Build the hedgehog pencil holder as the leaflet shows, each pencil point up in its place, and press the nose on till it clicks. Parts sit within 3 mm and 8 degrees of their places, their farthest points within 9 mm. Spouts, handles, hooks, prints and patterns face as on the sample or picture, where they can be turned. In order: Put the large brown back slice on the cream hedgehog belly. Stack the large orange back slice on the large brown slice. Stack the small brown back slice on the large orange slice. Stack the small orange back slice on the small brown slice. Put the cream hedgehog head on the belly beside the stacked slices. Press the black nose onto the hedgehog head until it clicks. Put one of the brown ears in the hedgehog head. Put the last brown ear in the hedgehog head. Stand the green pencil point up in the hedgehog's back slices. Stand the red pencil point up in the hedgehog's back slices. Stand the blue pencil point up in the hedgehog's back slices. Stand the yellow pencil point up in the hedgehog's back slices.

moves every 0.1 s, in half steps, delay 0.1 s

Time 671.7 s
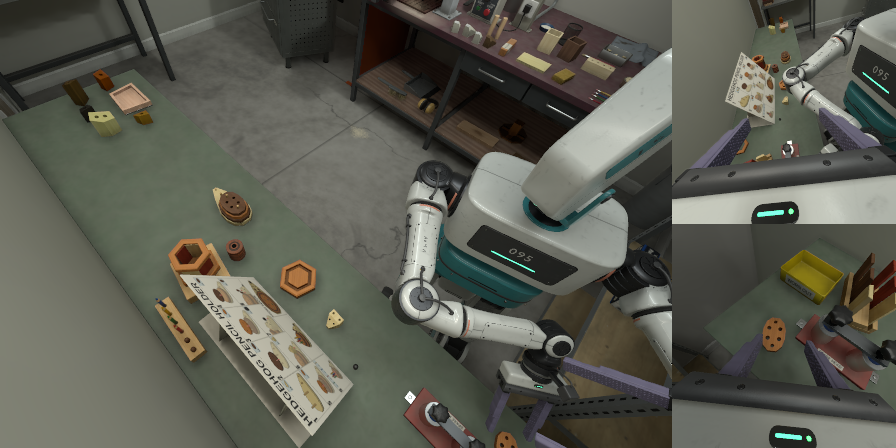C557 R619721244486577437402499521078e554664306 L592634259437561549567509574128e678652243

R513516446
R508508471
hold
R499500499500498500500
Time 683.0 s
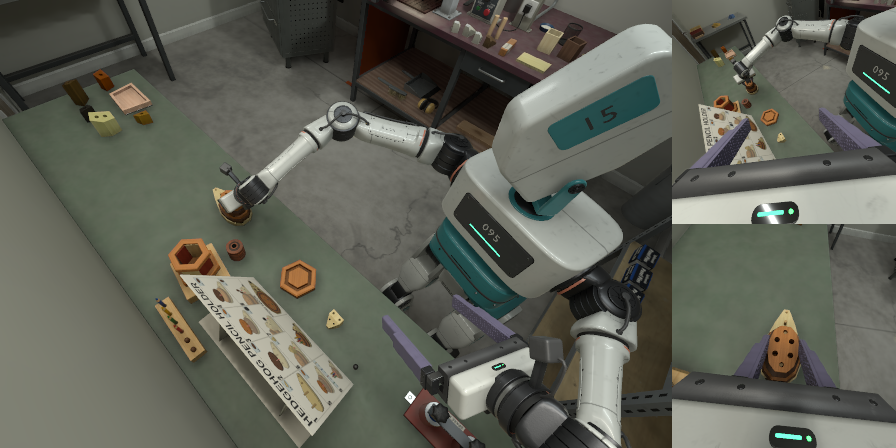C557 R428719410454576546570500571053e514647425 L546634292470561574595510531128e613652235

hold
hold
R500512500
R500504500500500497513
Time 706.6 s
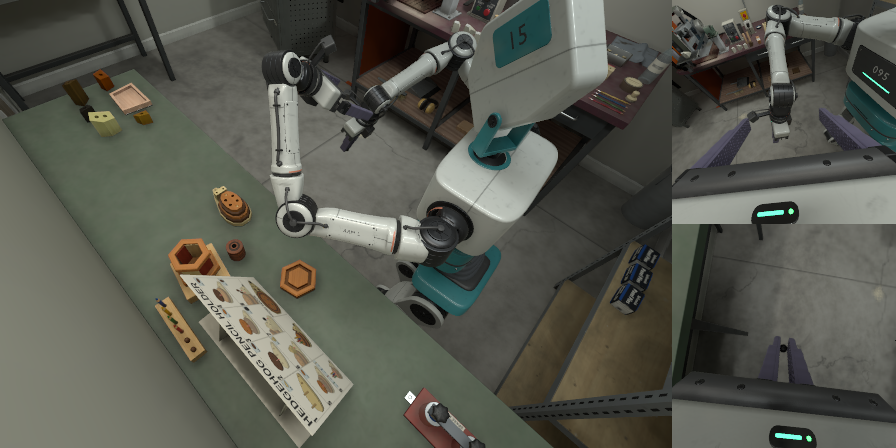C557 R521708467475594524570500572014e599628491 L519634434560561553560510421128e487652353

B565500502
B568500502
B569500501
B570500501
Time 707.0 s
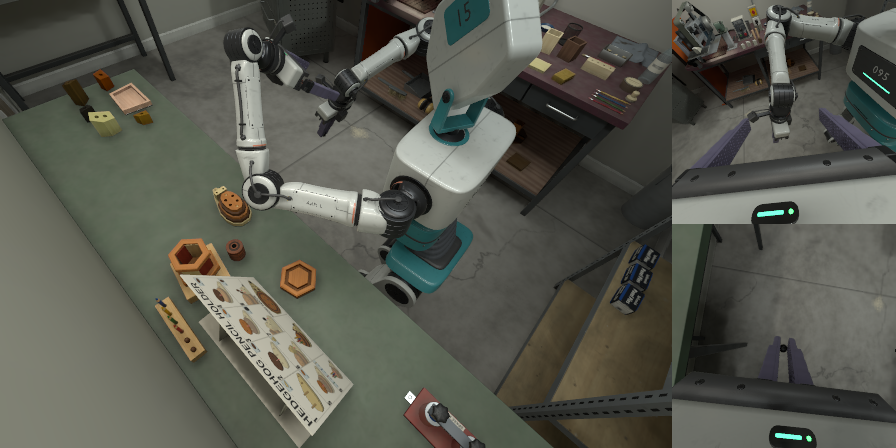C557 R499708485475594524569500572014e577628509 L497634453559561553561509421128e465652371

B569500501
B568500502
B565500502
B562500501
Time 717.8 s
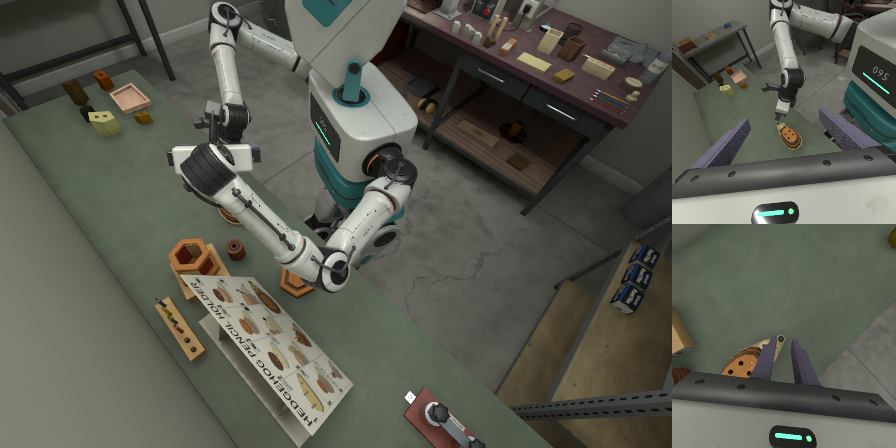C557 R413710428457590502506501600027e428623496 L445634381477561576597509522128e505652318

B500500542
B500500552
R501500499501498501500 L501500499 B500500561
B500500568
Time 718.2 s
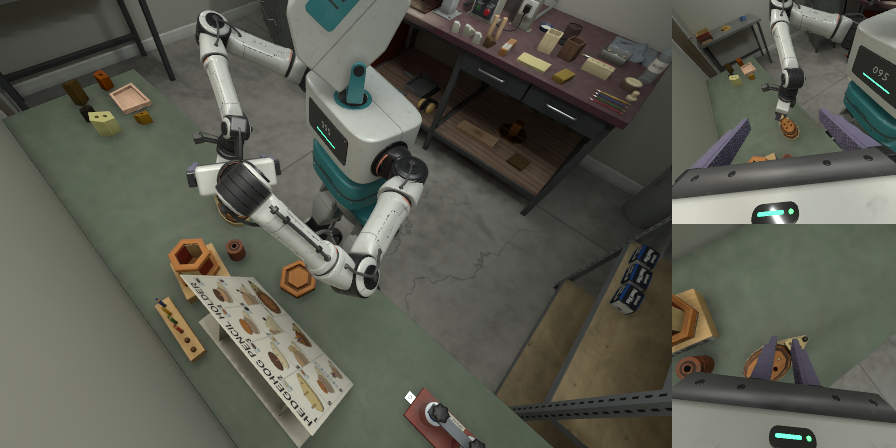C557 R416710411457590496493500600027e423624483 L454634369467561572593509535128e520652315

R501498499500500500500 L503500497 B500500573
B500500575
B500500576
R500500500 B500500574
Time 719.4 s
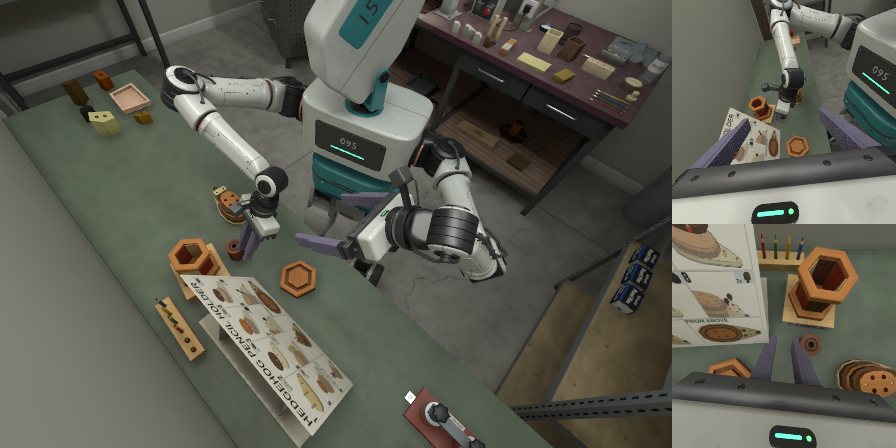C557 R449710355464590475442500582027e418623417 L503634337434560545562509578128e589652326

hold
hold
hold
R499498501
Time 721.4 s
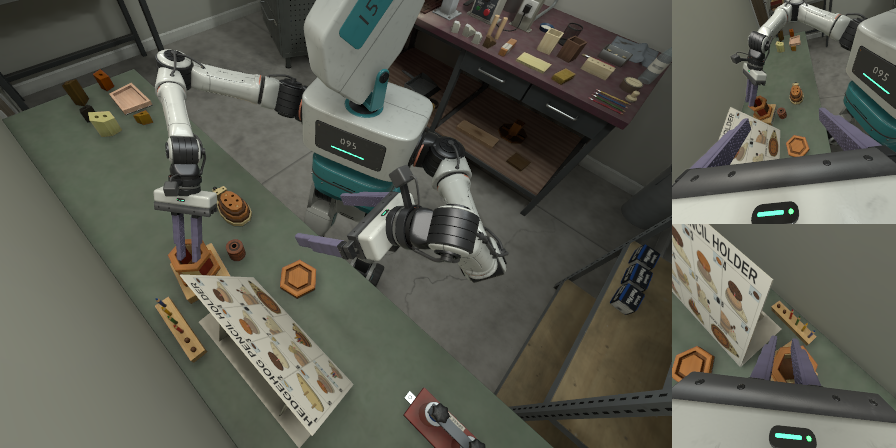C557 R420689337495580440400501509027e402633450 L503634337434561545562509578128e590652326

R467526427492464500500
R468528426492464500500
R470528427490466499500
R475528427490466499500
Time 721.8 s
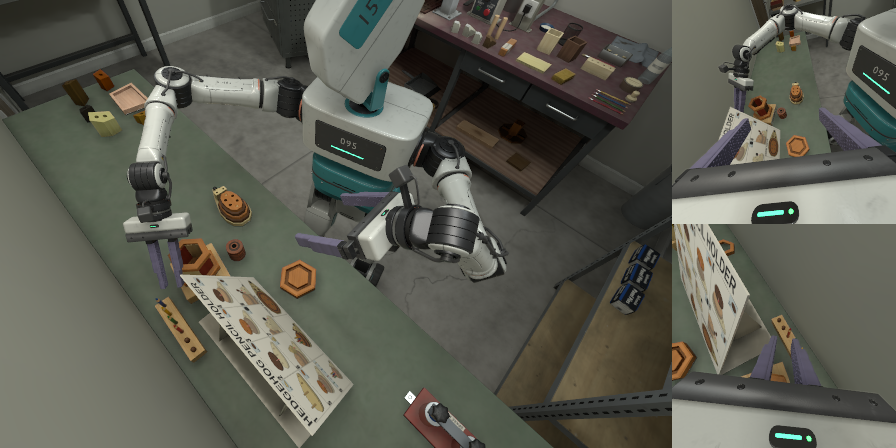C557 R413694321512576437402501482027e402639440 L503634337434561545562509578128e590652326

R492534427493470499500
R512540426493478499500
R529544434494486500500
R537546447499492501500
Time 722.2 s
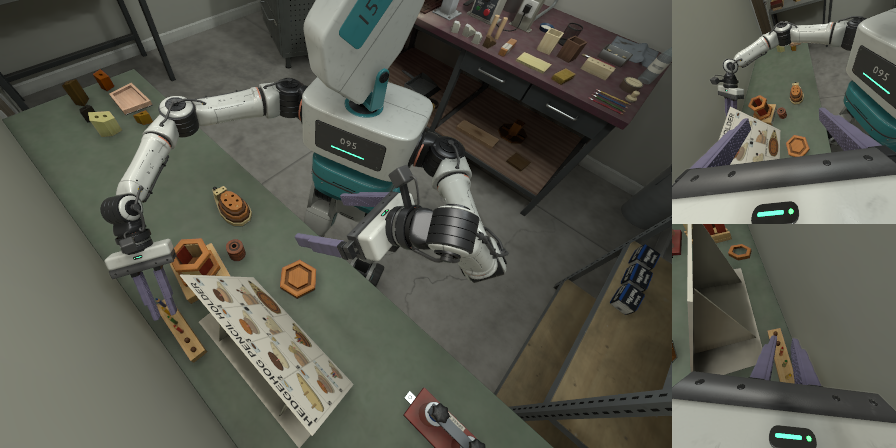C557 R412702305526573436407501463027e406649424 L503634337434561545562509578128e590652326

R537548458503498503500
R531550464507502504500
R527550468511504505500
R527544471513504507500
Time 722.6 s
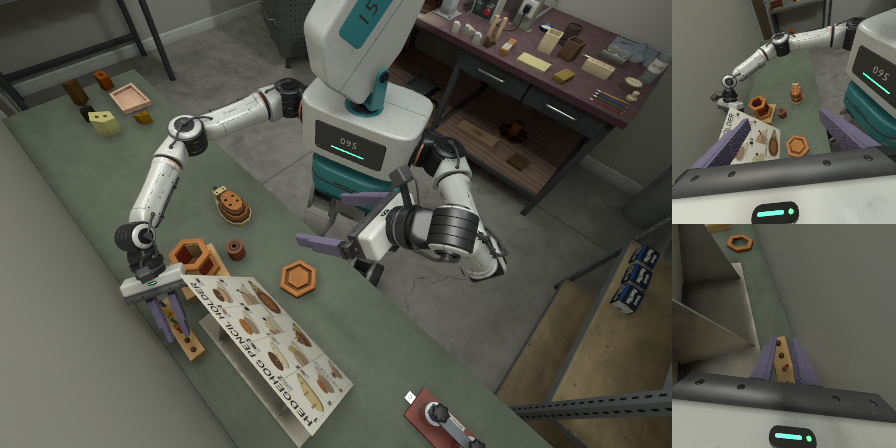C557 R419713296526575440408501462027e413654412 L503634337434561545562509578128e590652326

R526538475513506507500
R521532481511506505500
R511516488
hold
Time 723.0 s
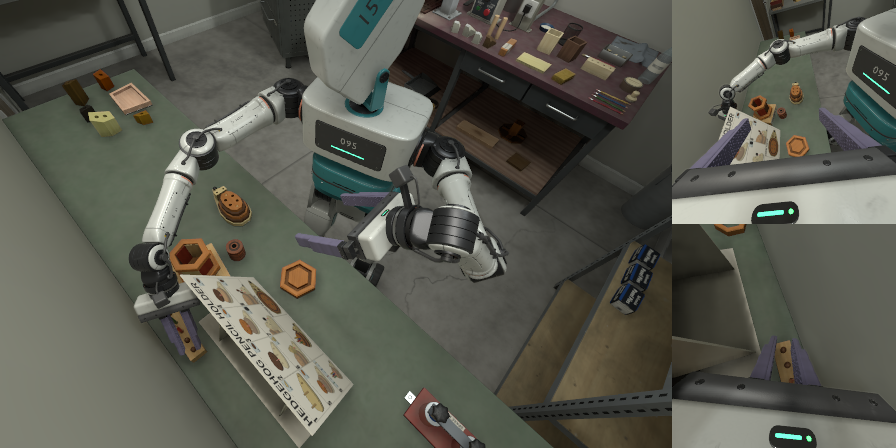C557 R424721291521582446406500465027e422656402 L503634337434561545562509578128e590652326

R499500501501500501500
hold
hold
R497516500
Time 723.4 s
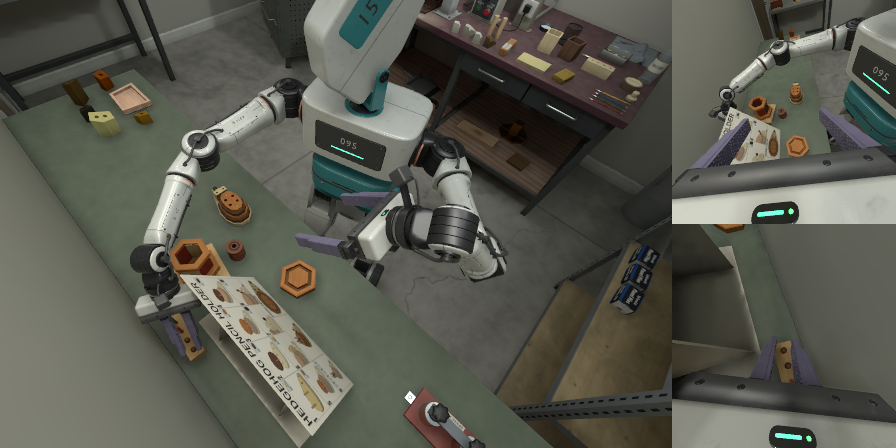C557 R424721291520582446406500465027e424656401 L503634337434561545562509578128e590652326

R496530499499502499500
R496532499
R497522500
R500512500
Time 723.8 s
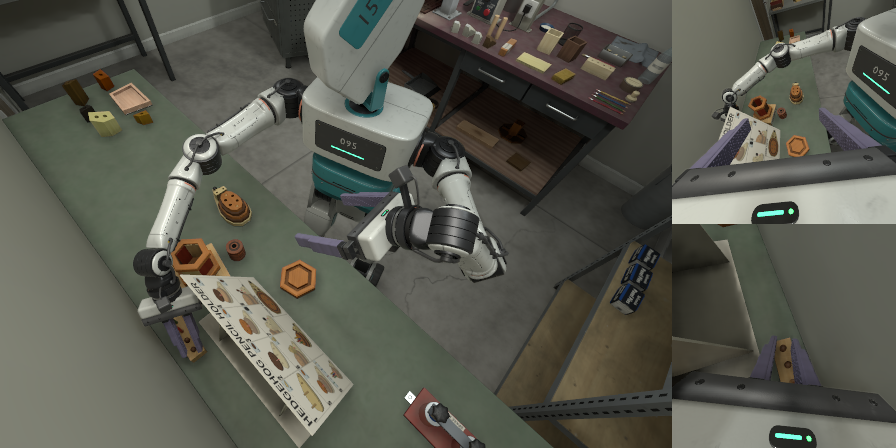C557 R423726291520582446406501466027e424659400 L503634337434561545562509578128e590652326

hold
hold
R500500500500500500473
hold
hold
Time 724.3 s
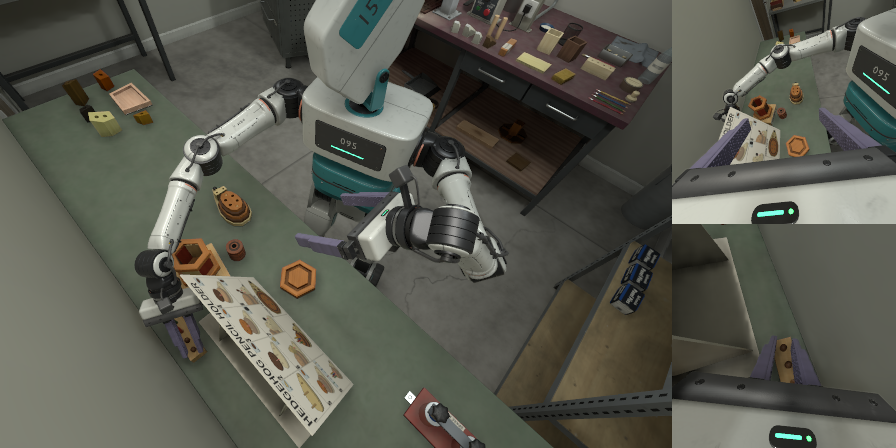C557 R423727291520582446406500466026e424660400 L503634337434561545562509578128e590652326

hold
hold
hold
R500482500
R499464501500498500500
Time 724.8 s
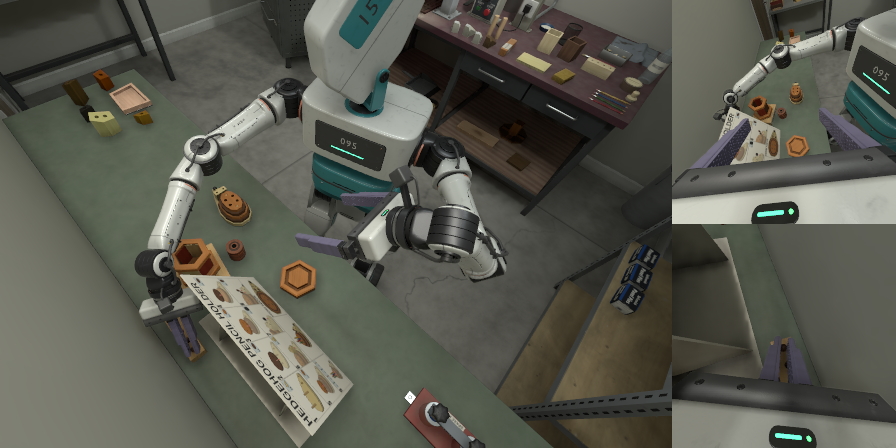C557 R423727291520582446406501466011e424660400 L503634337434561545562509578128e590652326

R489452512496496499500
R479448519487494496500
R471446528484494493500
R470444532486494492500e451484558
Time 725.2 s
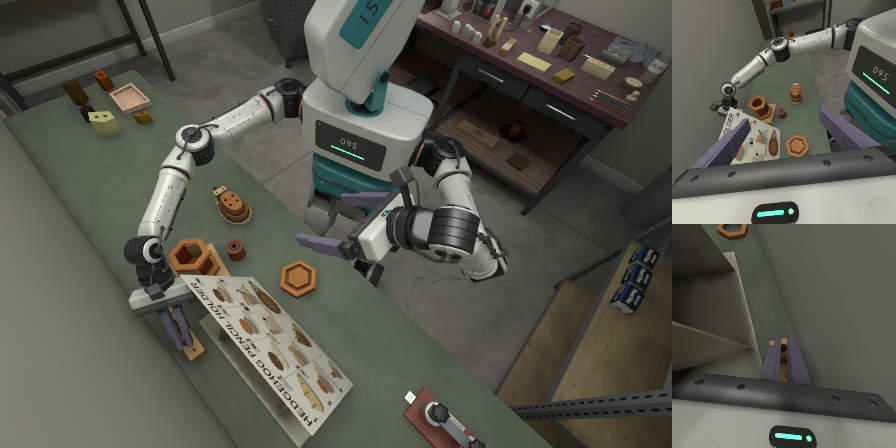C557 R420716294523578442407500463011e419656405 L503634337434561545562509578128e590652326

R469442539489496495500e458476559
R467440546493500496500
R462444558499504499500
R460448569503504500500
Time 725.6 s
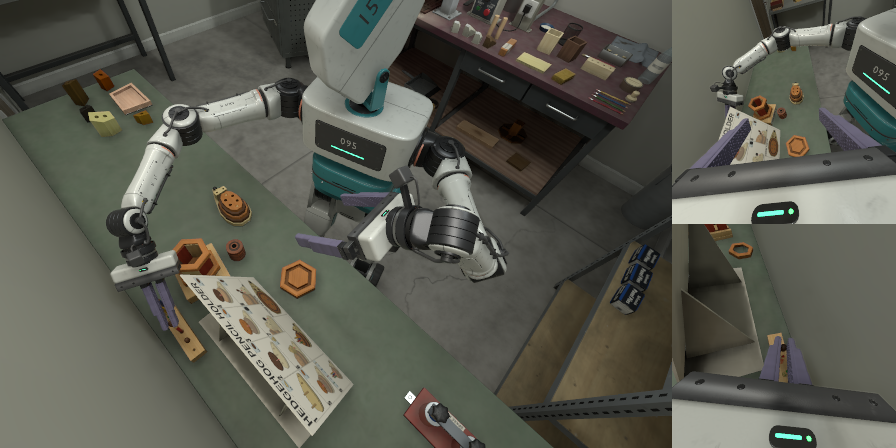C557 R413704303526572436407500462011e409651418 L503634337434561545562509578128e590652326

R471450583503504500500
R487452592503504500500
R500458599504502501500
R510464603506502500500
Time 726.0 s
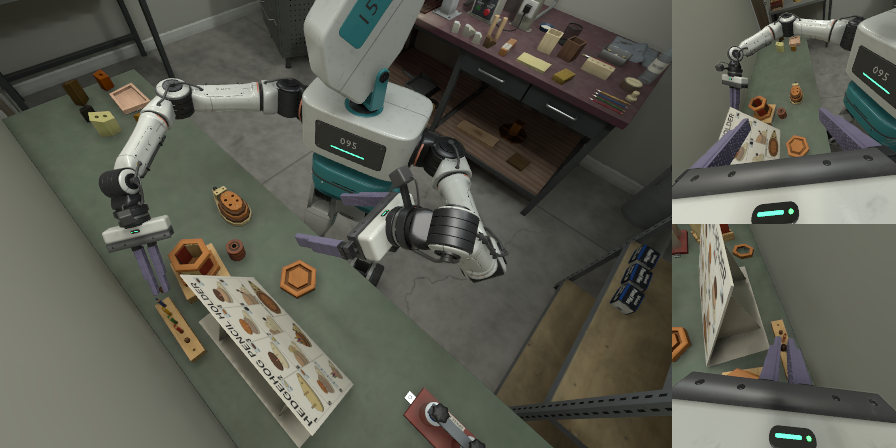C557 R408693322523573436406500466011e402645437 L503634337434560545562509578128e590652326

R512476607506502500500
R512486610506500500500
R512492610506500500500
R512494610504502501500
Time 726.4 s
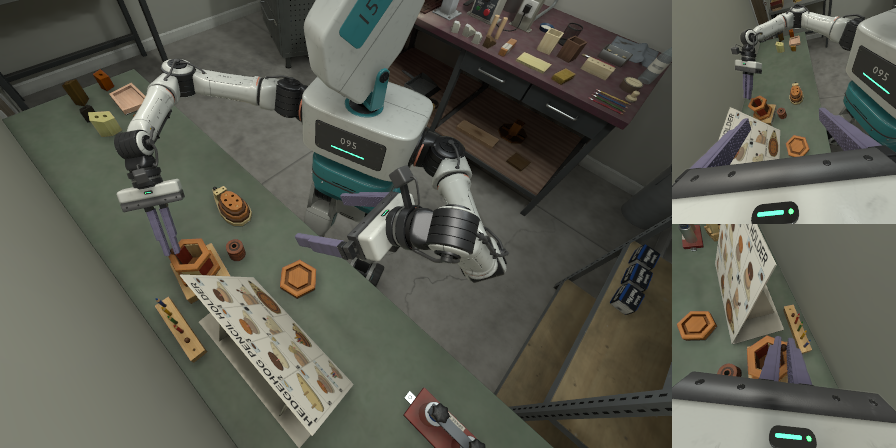C557 R411688345522575438406500467011e399644459 L503634337434560545562509578128e590652326

R512498610504502501500
R512500610506500500500
R510504611506500500500
R510508611506502500500
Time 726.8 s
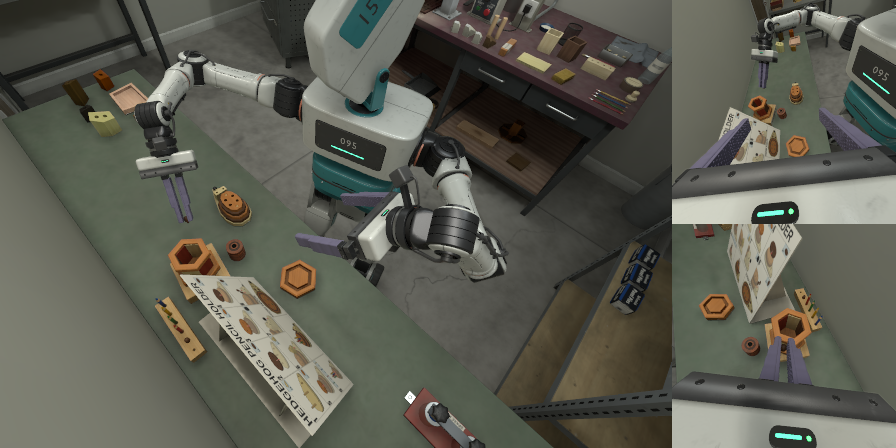C557 R413687369520577439405500469011e402650481 L503634337434560545562509578128e590652326

R510514611506502500500e545548586
R512520610506502500500e550554581
R510530606506500500500
R510542603507500501500
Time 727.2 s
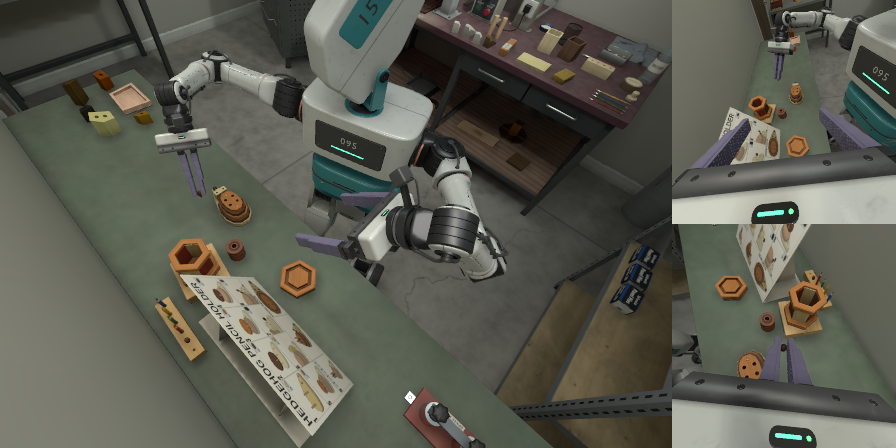C557 R416690393518579441404500471011e412661501 L503634337434561545562509578128e590652326

R510558595507502501500
R507572586e583546564
R505576576504502501500
R505574565504502501500
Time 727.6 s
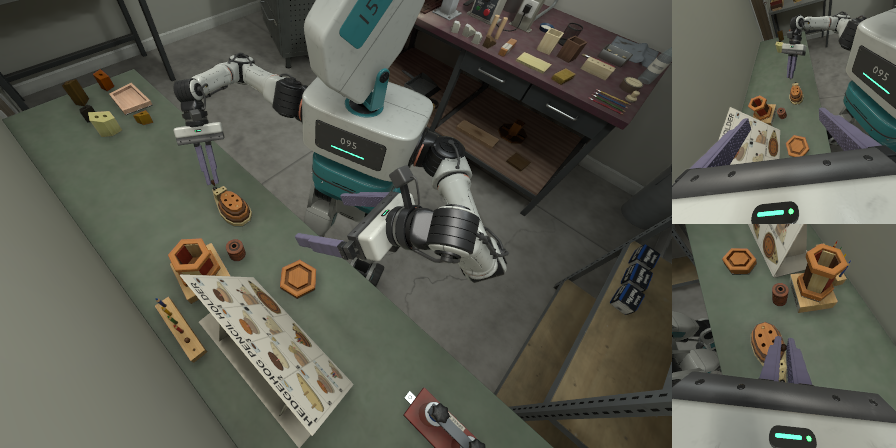C557 R418704413517580443404500472011e429671517 L503634337434561545562509578128e590652326

R505562541
R502544518e526506513
R500524506e507506501
hold
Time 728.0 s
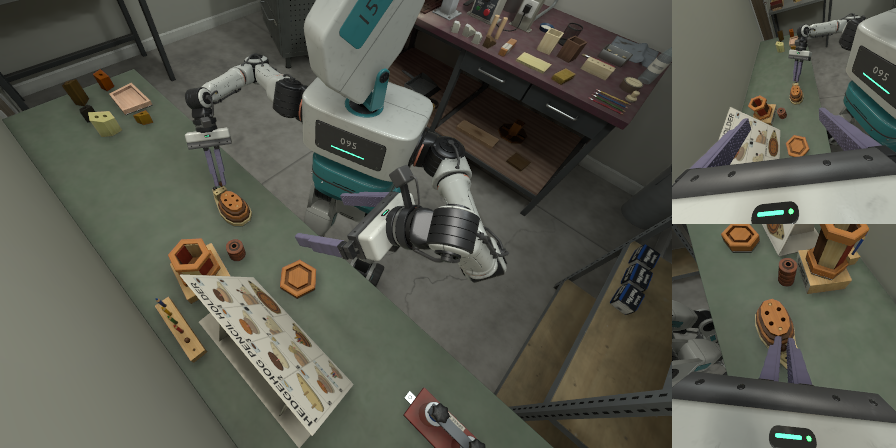C557 R419716421516581444404500473011e441675524 L503634337434561545562509578128e590652326

hold
hold
R500506500
R500512500500502500500
R500514500
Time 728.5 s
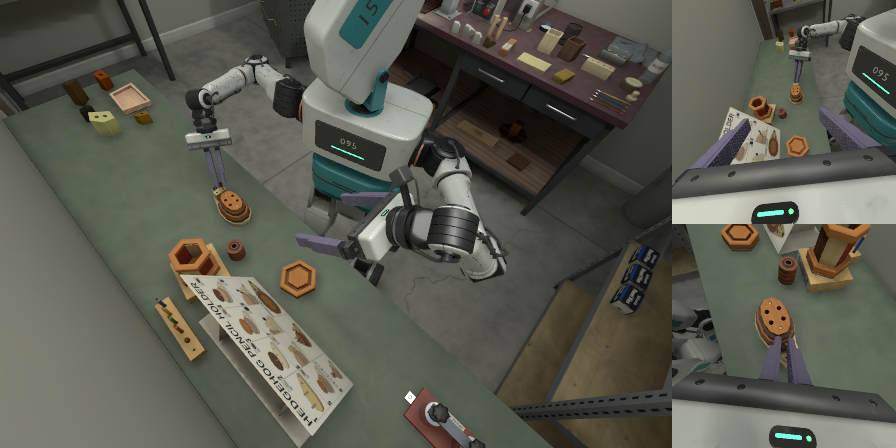C557 R419716420516582444404500473011e442675524 L503634337434561545562509578128e590652326

R501514501
R500516500
R500522500
R500528500
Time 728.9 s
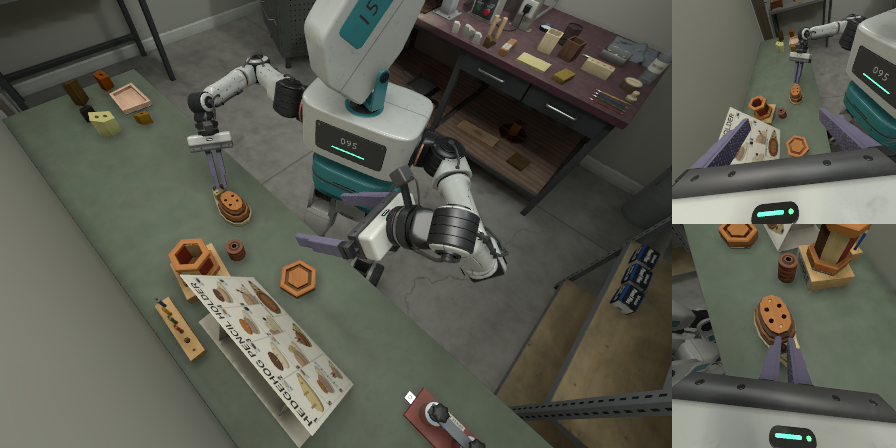C557 R419719420515581444404500474011e443675525 L503634337434561545562509578128e590652326

R499530501
R499526501
hold
hold
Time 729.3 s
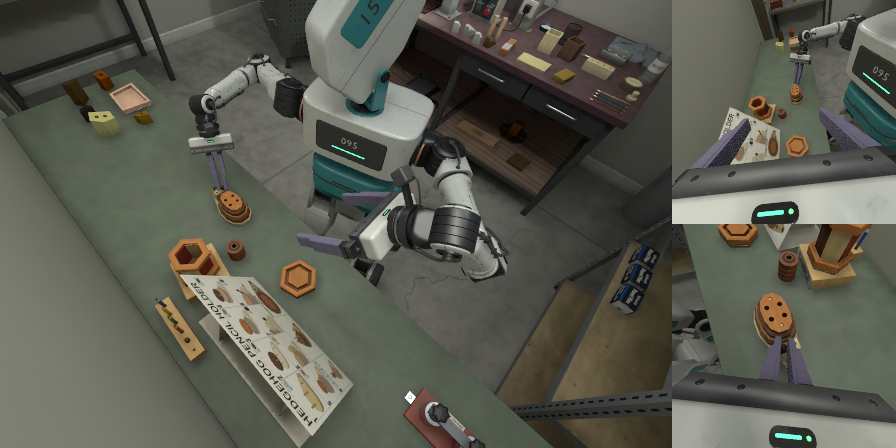C557 R419720420515581443404499473011e443675525 L503634338434560545562510578128e590652326

R499512501e497504497
R499504501506500500510e493502496
R499502501504500501507e494500497
hold
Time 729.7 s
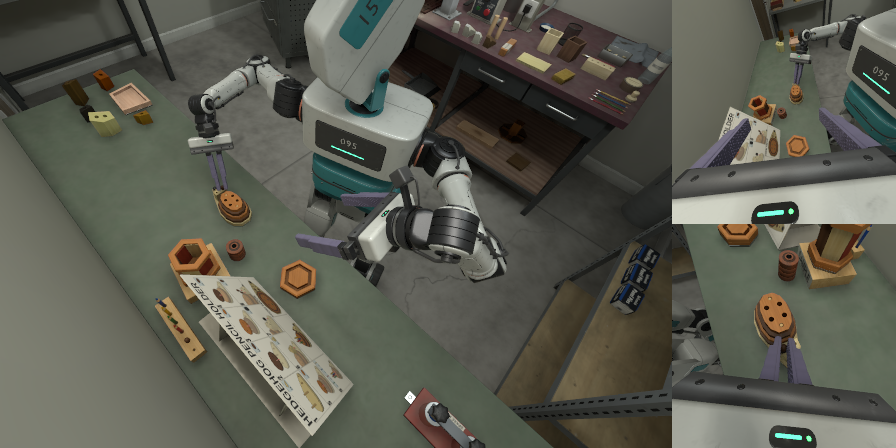C557 R419720420516581444404500473011e443676525 L503634337434561545562509578128e590652326

hold
hold
hold
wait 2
R499478499
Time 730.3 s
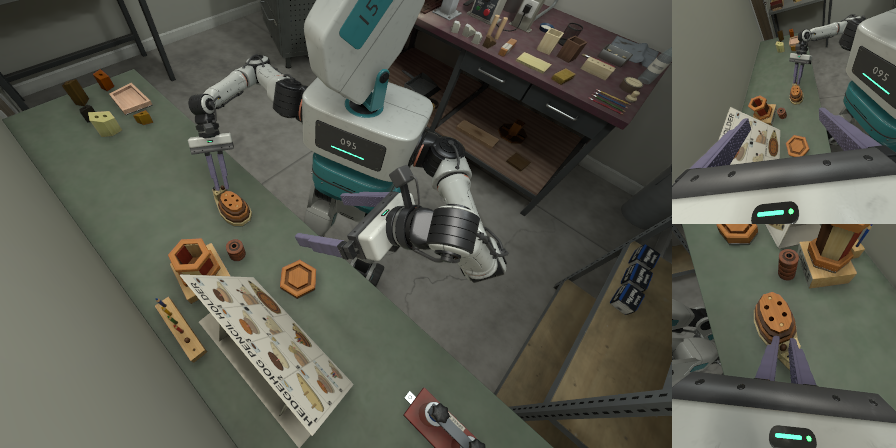C557 R419720421515582444404500474018e443676525 L503634337434561545562509578128e590652326

R494456489500500500509
R479458458499502499500e445488470
R464470425497504497500e418480453
R453480407496506499500e409470439
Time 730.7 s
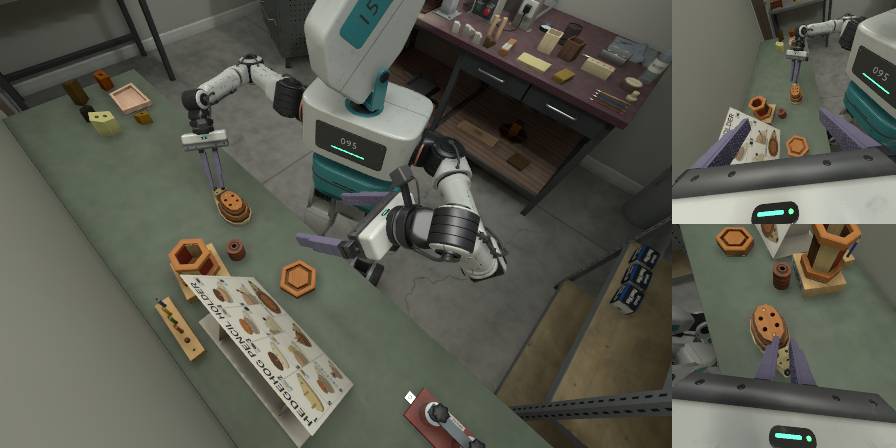C557 R416713415515581444403500475018e437674522 L503634338434561545562510578128e590652326

R451482404494506500500e416464435
R451482404494506500500e424460431
R452484402494506500500e431456427
R450484401494506500500e438452423
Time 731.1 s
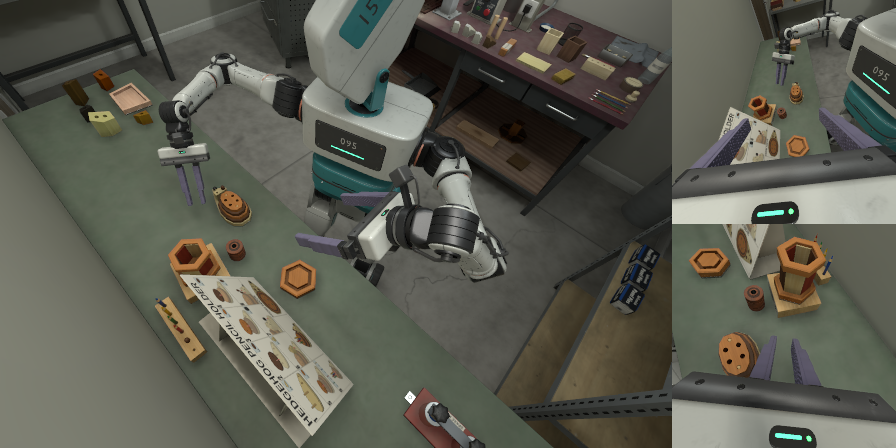C557 R405709394513580441402500478027e418666507 L503634337434561545562509578128e590652326

R451484404494506500500
R451484404494506500500
R449484402494508500500
R449484402494508500500
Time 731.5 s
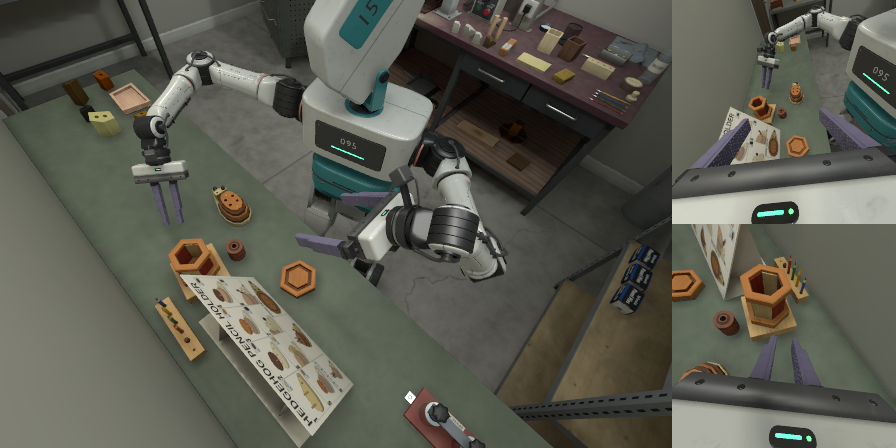C557 R395705372512578438402500482027e405655490 L503634337434561545562509578128e590652326

R451484404494506500500e478458410
R451484407494506500500
R451484409494506500500
R461490428496504502500
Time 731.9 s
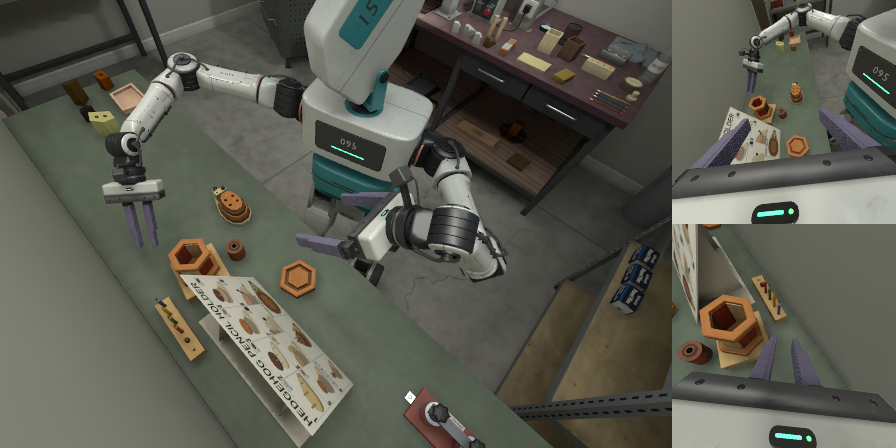C557 R384702352510576435401501486027e400646470 L503634337434561545562509578128e590652326

R473492450496504502500
R485494475
hold
hold
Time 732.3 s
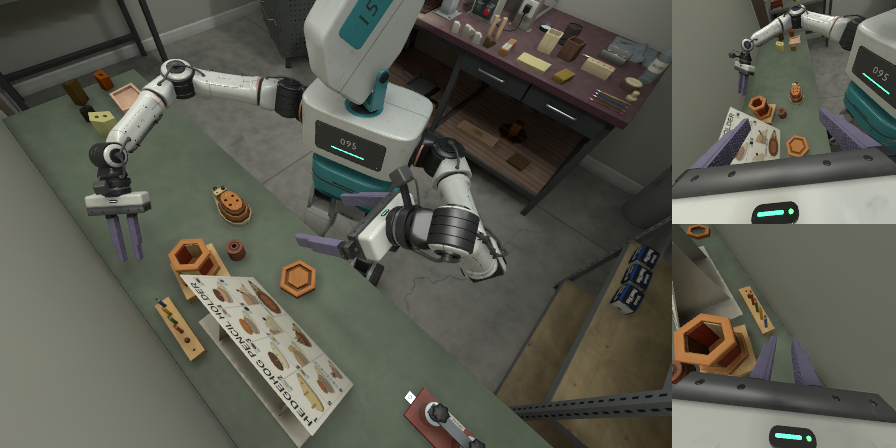C557 R379700342508574434401500488027e399644458 L503634337434561545562509578128e590652326

hold
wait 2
R499502501
hold
R499500501
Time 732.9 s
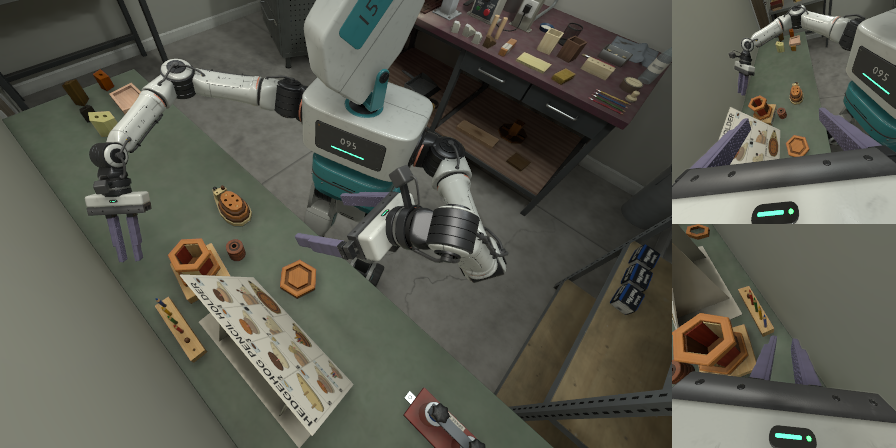C557 R379701343508574433401500488027e399645458 L503634337434561545562509578128e590652326

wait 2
B500500501
B500500511
B500500528
R503500497 B500500545
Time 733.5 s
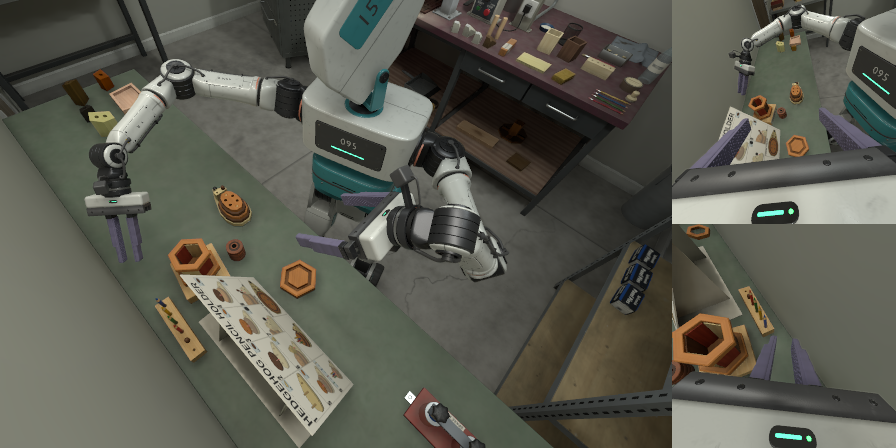C557 R380701341509574433401500487027e399645457 L504634337434561544561509578128e591652327

R504500496 L504500498 B500500555
R503500497 B500500557
B500500550
B500500535
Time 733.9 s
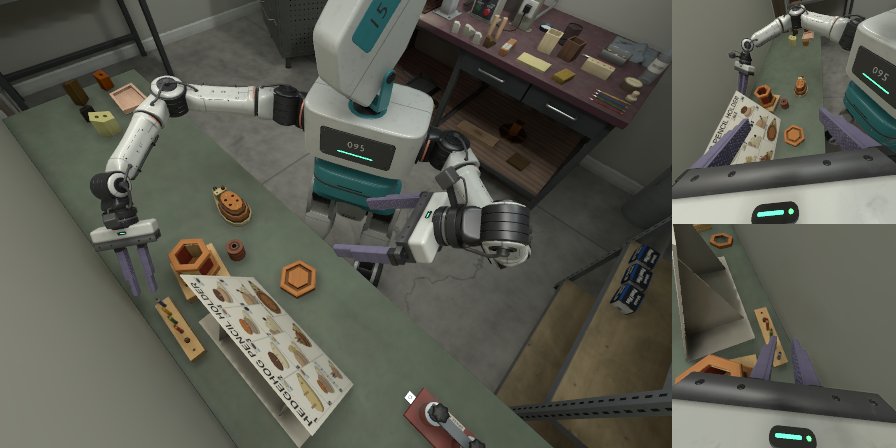C557 R398701318519574436404500472027e398645435 L521634333428561534549509587128e608652337

B500500516
R494500503 L497500500
hold
R499500501
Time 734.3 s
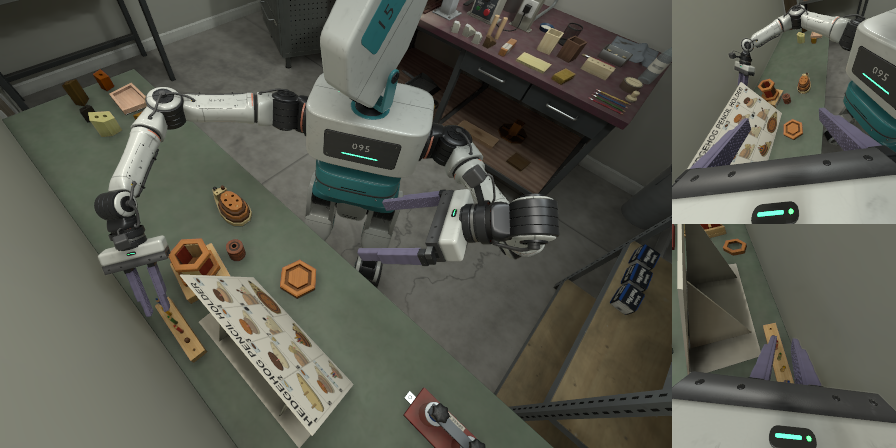C557 R406701309523574437406500466027e399645426 L528634333426560529543509590128e615652342

L500500500
hold
hold
R512504487
